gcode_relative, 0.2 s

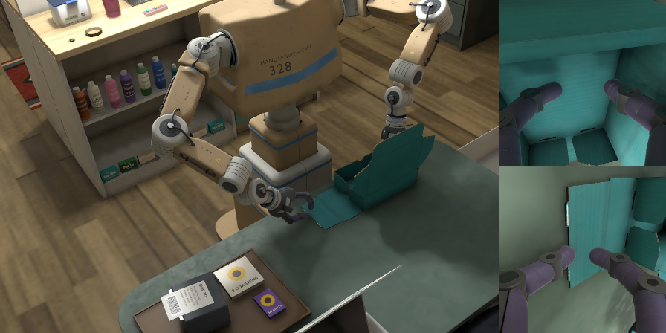R 405 -207 38, 4 72 -69, 4 69 72, 12, tips 0 -15 146, 0 14 147. L 435 89 41, 23 -31 -92, 97 2 24, 38, tips 0 28 147, 0 -27 147. Base. Camera 1356 -911 1196, -67 38 -64, 55 83 -9

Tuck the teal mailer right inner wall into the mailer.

T2 G91 G1 X-0.3 Y0.2 Z-19.4 A0.1 B-0.4 C-0.3 S38.3
